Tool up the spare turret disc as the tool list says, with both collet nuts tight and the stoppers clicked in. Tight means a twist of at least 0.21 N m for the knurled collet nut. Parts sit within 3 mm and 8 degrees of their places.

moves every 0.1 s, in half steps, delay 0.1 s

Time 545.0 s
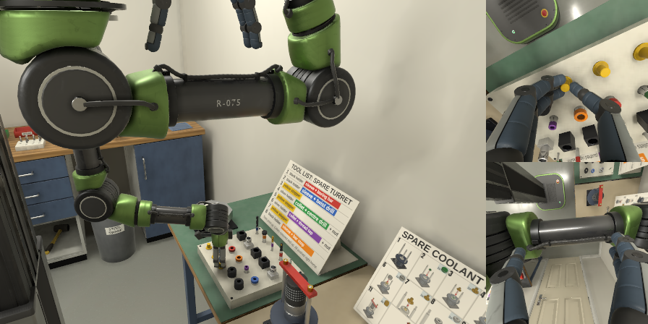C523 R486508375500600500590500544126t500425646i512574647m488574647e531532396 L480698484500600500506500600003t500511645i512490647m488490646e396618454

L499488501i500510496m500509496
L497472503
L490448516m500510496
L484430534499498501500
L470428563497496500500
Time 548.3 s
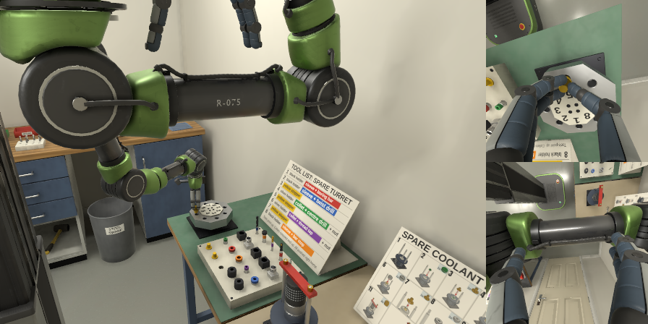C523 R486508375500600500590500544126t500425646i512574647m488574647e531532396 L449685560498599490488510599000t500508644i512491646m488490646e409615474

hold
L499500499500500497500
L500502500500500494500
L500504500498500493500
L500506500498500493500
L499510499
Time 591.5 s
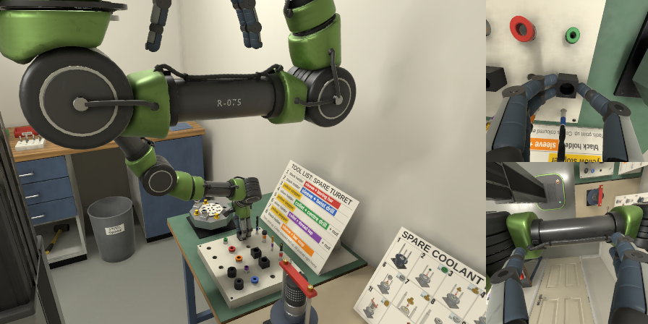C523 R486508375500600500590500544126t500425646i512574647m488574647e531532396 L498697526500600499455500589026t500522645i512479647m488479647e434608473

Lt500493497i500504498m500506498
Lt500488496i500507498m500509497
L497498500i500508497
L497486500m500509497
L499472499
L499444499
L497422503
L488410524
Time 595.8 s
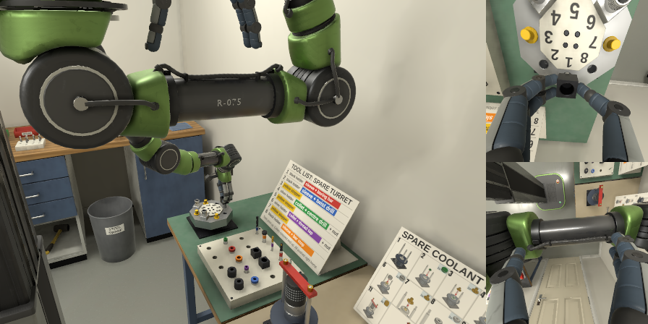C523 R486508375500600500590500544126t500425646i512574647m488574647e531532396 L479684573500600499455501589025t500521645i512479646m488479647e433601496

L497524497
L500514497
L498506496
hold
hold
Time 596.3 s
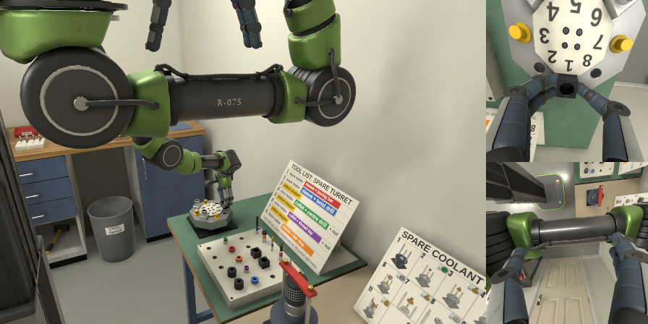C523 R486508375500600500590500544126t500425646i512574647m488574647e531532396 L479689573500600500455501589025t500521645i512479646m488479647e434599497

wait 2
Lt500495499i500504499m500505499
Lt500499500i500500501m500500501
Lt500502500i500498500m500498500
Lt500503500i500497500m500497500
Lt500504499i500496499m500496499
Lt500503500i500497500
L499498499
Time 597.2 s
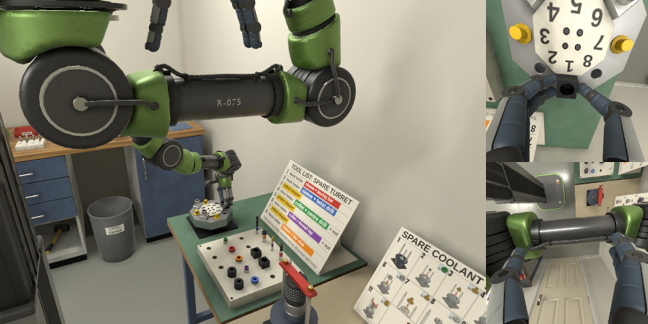C523 R486508375500600500590500544126t500425646i512574647m488574647e531532396 L479689573500600499455501589032t500525645i512476646m488476647e434599497

hold
L497492497t500501500
L497478497
L504460487t500502500i500499500m500499500
L513440466t500501500
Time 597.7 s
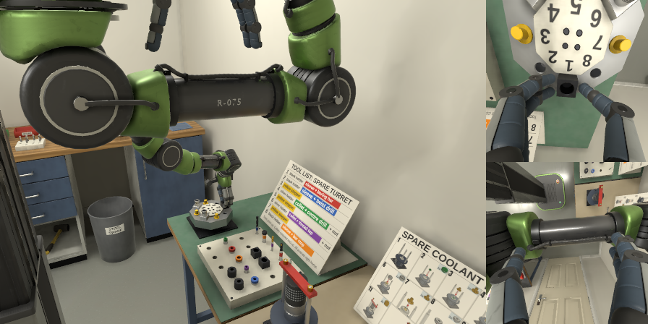C523 R486508375500600500590500544126t500425646i512574647m488574647e531532396 L479687573501600500455501589036t500527645i512474647m488474646e433600496

L528434436
L540444406i500499500
L551462383
L556478374
L558488370
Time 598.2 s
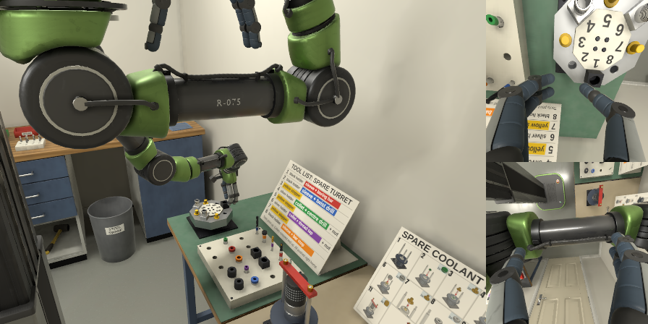C523 R486508375500600500590500544126t500425646i512574647m488574647e531532396 L487677555501600500455500589037t500528645i512473647m488473646e430608483

L556496371
L556502371
L556508371
L558512373
L558516373
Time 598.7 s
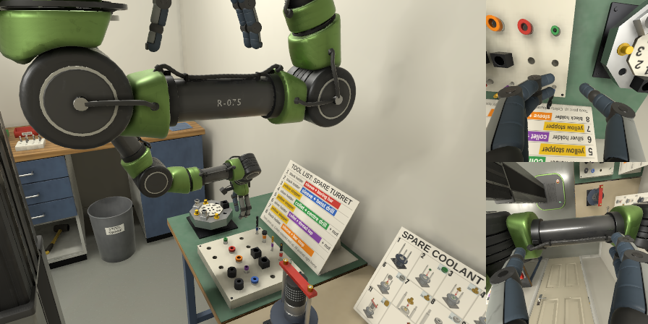C523 R486508375500600500590500544126t500425646i512574647m488574647e531532396 L499677528500600500455500589037t500528645i512473647m488473646e430610472

L556520374
L556524374
L555528376
L555534376
L552540381
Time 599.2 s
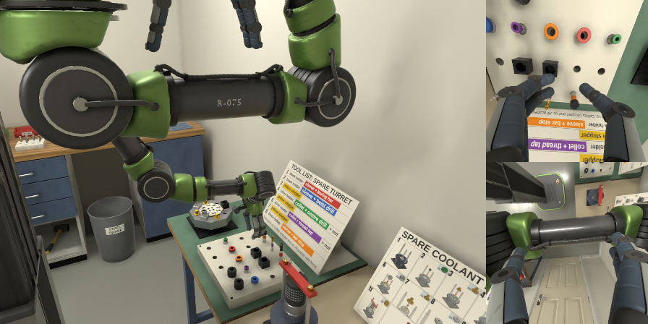C523 R486508375500600500590500544126t500425646i512574647m488574647e531532396 L511683502500600500455500589037t500528645i512473647m488473646e436609465

L547548390
L536552413499500501500
L523550444
L511542471
L501530490
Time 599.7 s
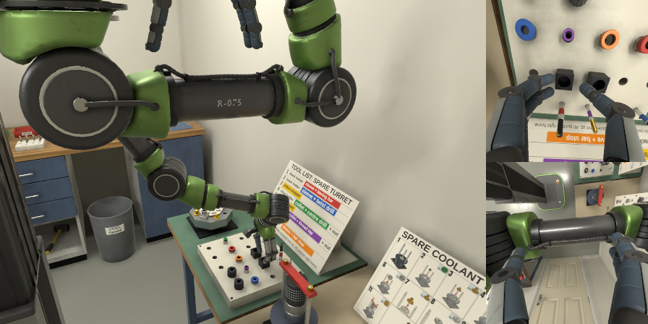C523 R486508374500600500590500544126t500425646i512574647m488574647e531532396 L518693486499600500455500589037t500528645i512473647m488473646e447604460

L497518497
hold
hold
hold
hold
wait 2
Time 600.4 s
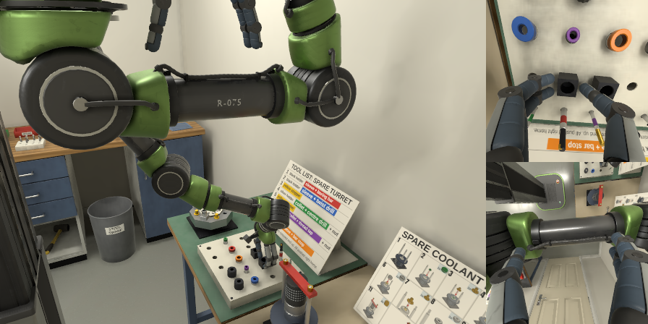C523 R486508374500600500590500544126t500425646i512574647m488574647e531532396 L518696485500600500455500589037t500528645i512473647m488473646e448603461

hold
L497500503
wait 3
Lt500496500i500504500m500504500
L496500499t500495500i500505500
Lt500495500m500505500
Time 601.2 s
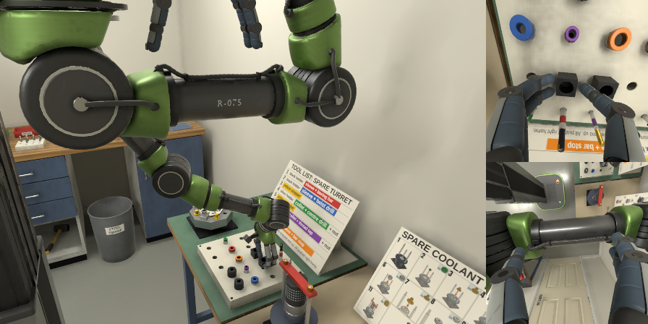C523 R486508374500600500590500544126t500425646i512574647m488574647e531532396 L518696486500600500455500589035t500526645i512474647m488474646e448603461

Lt500495500i500505500m500505500
Lt500495500i500505500m500505500
L497498500t500499500i500501500m500501500
Lt500496498i500503499m500503499
Lt500492497i500506498m500506498
Lt500489496i500508497m500508497
L497496500
L499486499i500509498m500508498
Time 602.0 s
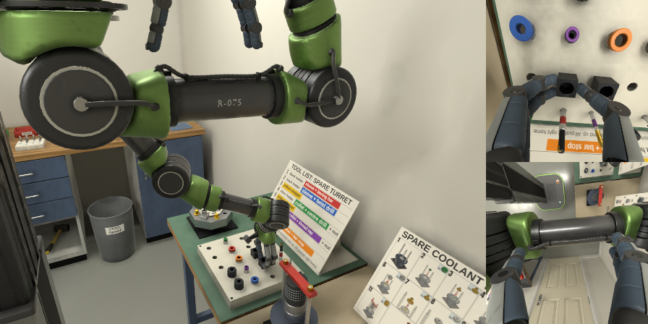C523 R486508374500600500590500544126t500425646i512574647m488574647e531532396 L518696486500600499455500589025t500521645i512479646m488478646e448603461

L499470499
L499442499
L496418504
L485402524501494499500
L470402552500486500500
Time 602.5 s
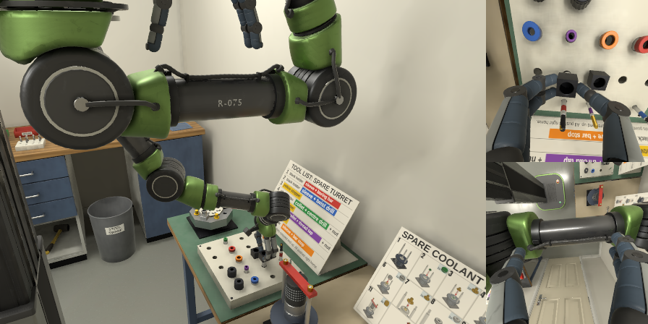C523 R486508374500600500590500544126t500425646i512574647m488574647e531532396 L518685486500600500455500589025t500521645i512479647m488478646e442606460

L455418579500476500500
L446438600500470500500
L439460613500466500500
L435472618500464500500
L435482618500464500500
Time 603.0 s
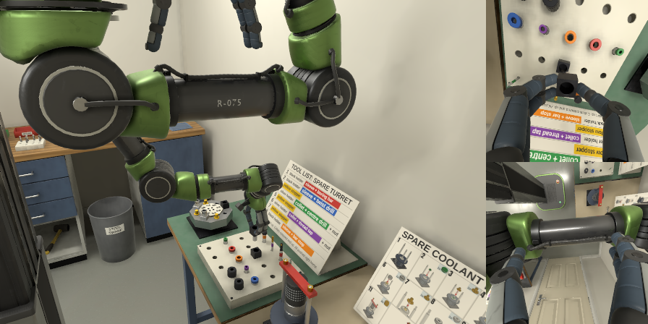C523 R486508375500600500590500544126t500425646i512574647m488574647e531532396 L507672506500600499437501578025t500521645i512479647m488478646e436609467

L435488618500464500500
L436494619500464500500
L433498619500464500500
L433502619500464500500
L433504619500464500500
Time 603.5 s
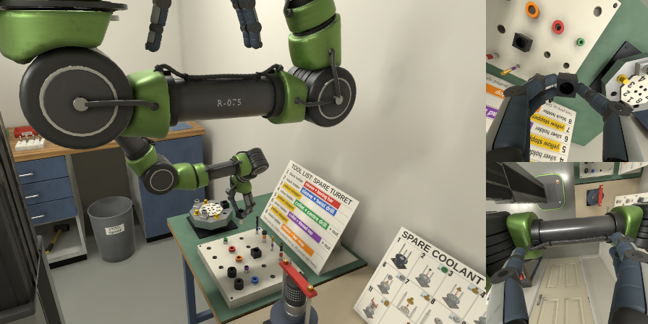C523 R486508375500600500590500544126t500425646i512574647m488574647e531532396 L494672531501600499419502559025t500521645i512479647m488478646e434607477

L436508619501464501500
L436512616501464501500
L440516609501466501500
L446520595501470499500
L459526569501478499500
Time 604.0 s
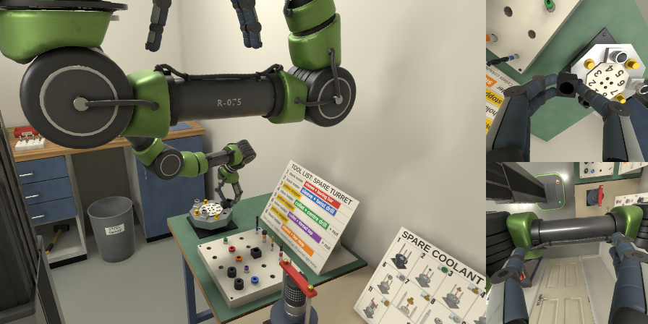C523 R486508375500600500590500544126t500425646i512574647m488574647e531532396 L482675555501600499407501537025t500521645i512479647m488478646e436601491

L474528542
L488524519501494501500
L494516506
L499506499
hold
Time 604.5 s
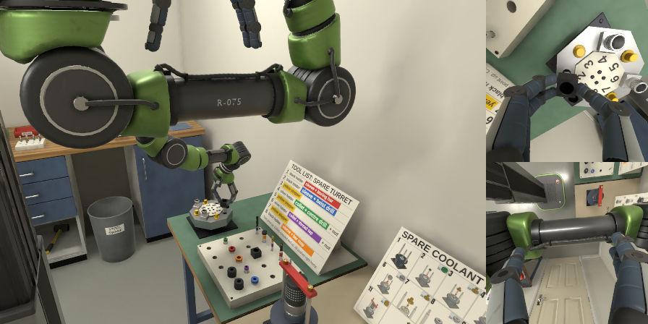C523 R486508375500600500590500544126t500425646i512574647m488574647e531532396 L479680561501600499405501532025t500521645i512479647m488478646e438597497

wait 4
L498496496
hold
hold
L498496496
hold
hold
hold
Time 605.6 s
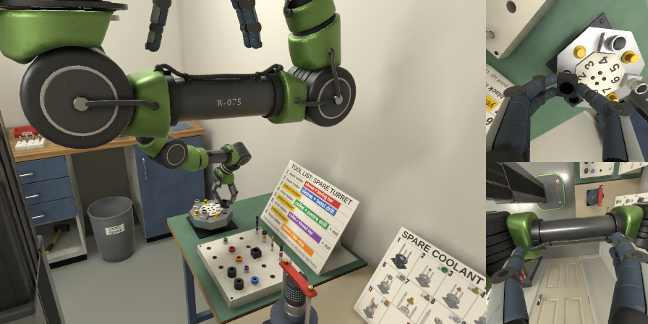C523 R486508375500600500590500544126t500425646i512574647m488574647e531532396 L479680561501600499405501532025t500521645i512479647m488478646e438598496

L497496497497498497500
L499498499496498496500
L497502500
L499510499
L497520497
L498528496i500509496
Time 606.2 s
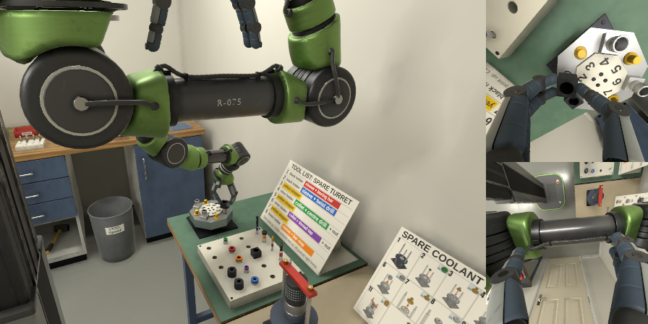C523 R486508375500600500590500544126t500425646i512574647m488574647e531532396 L479683561502600497405503531025t500521645i512479647m488478646e438597498

L500532497
L500530497500500500500
L497524497
L497514497
hold
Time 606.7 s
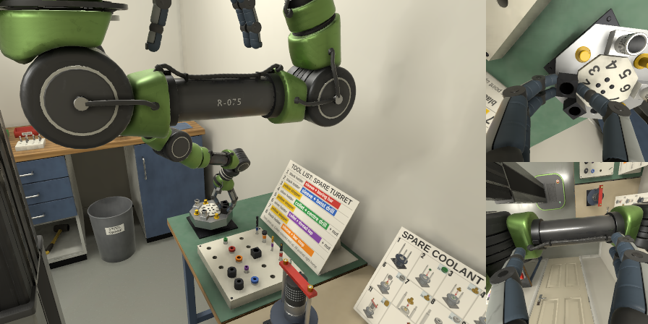C523 R486508375500600500590500544126t500425646i512574647m488574647e531532396 L479689561502600497405503531025t500521645i512479646m488479646e441593501

L498500496
L498498496
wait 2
Lt500493498i500507498m500507498
Lt500498499i500502499m500502499
Lt500501500i500499500m500499500
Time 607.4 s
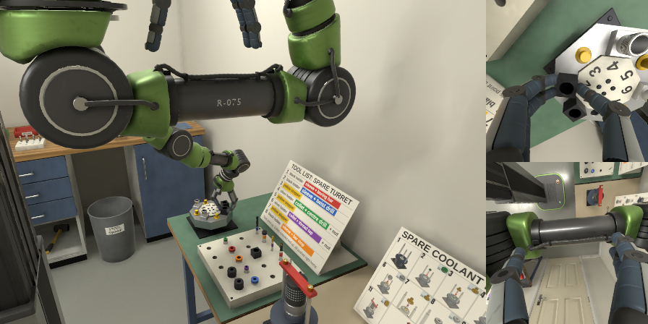C523 R486508375500600500590500544126t500425646i512574647m488574647e531532396 L479689561502600497405503531029t500523645i512477646m488477646e442592501

L497498497t500502500i500498500m500498500
Lt500503500i500497500m500496500
Li500497500m500497500
Li500498500
Lt500502500
L497494497i500499500
L497486497
L500474494500502500500t500502500i500498500m500498500
L511458474500508500500
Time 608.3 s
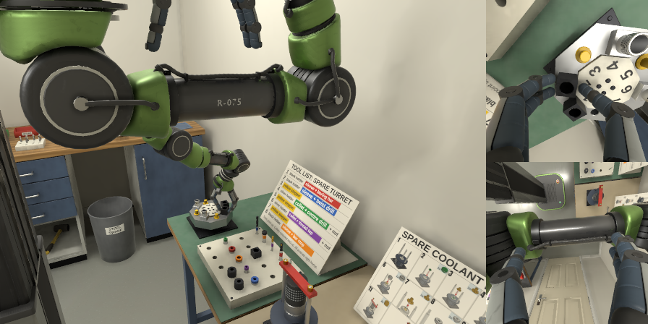C523 R486508375500600500590500544126t500425646i512574647m488574647e531532396 L479688561502600497405503531035t500526645i512474646m488474646e441594500

L524450449500518500500m500499500
L538456417501528501500
L549466397501536501500
L557482383501542501500
L561492378501544501500
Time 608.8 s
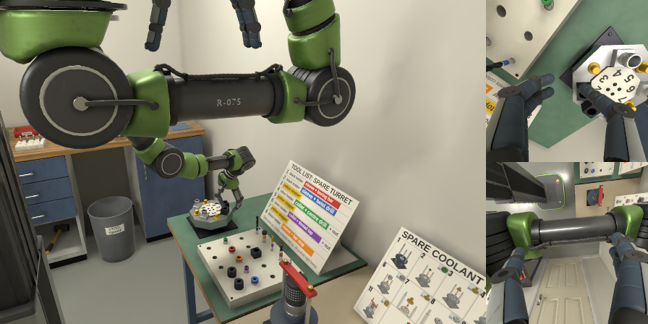C523 R486508375500600500590500544126t500425646i512574647m488574647e531532396 L487680546501600498413502549037t500528645i512473646m488473647e436604485

L562502380501544501500
L562508380500544500500
L561514381500544500500
L558518381501544499500
L558524381501542499500
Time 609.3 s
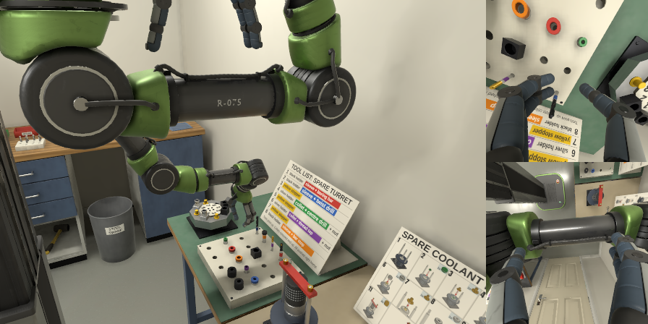C523 R486508375500600500590500544126t500425646i512574647m488574647e531532396 L500682521500600499432501574037t500528645i512473646m488473647e435608472

L557532385501542499500
L553542395500538500500
L545550413500532500500
L530552440500522500500
L515546467
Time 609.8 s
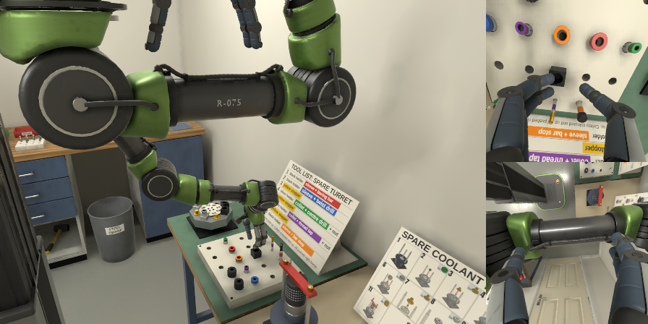C523 R486508374500600500590500544126t500425646i512574647m488574647e531532396 L511691500499600500453500588037t500528645i512473646m488473647e439607465

L504534487
L499522499
L497510500
hold
hold
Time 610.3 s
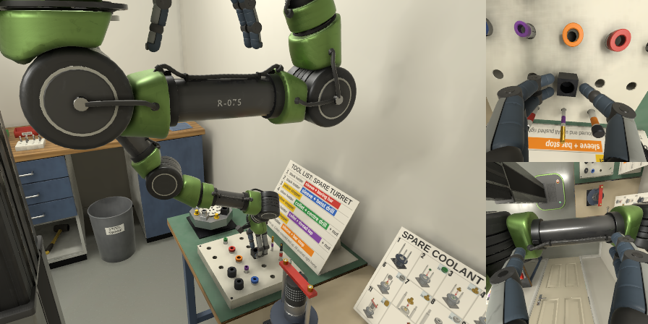C523 R486508375500600500590500544126t500425646i512574647m488574647e531532396 L511696499499600500455500589037t500528645i512473646m488473647e442606465

hold
hold
hold
L497500503
hold
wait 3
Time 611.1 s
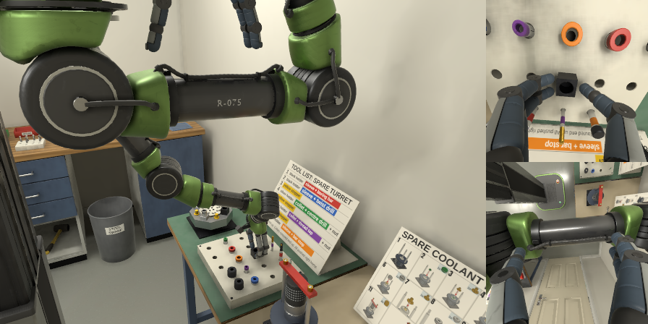C523 R486508375500600500590500544126t500425646i512574647m488574647e531532396 L511696499499600500455500589037t500528645i512473646m488473647e442606465

L499500499t500496500i500504500m500505500
hold
Li500504500m500505500
Lt500496500i500504500m500505500
Li500504500m500502500
Lt500496501i500504500m500499500
Lt500501500i500501500m500501500
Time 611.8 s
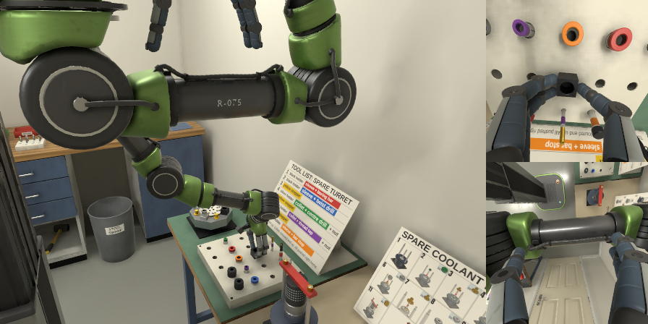C523 R486508374500600500590500544126t500425646i512574647m488574647e531532396 L511696499499600500455500589028t500523646i512478647m488477647e442606465

Lt500496499i500503499m500505499
Lt500492497i500506498m500508498
Lt500489496i500508497m500509497
L497488500
L497470500i500508498m500509498
L497440500
L496414504500502497500
L485400524499508499500
